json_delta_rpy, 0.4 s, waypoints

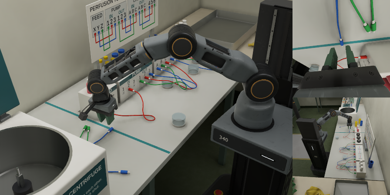R 372 -466 76, -19 -4 -98, 17 -99 0, 26. Base. Camera 1169 426 903, -65 -55 -53, -64 77 -2

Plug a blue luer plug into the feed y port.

{"arm": {"position": {"x": -7.1, "y": -2.0, "z": -60.4}, "rotation": {"roll": -0.2, "pitch": -0.2, "yaw": -0.7}}, "base": {"forward": -0.1, "left": 0.0, "turn_left": 0.0}}
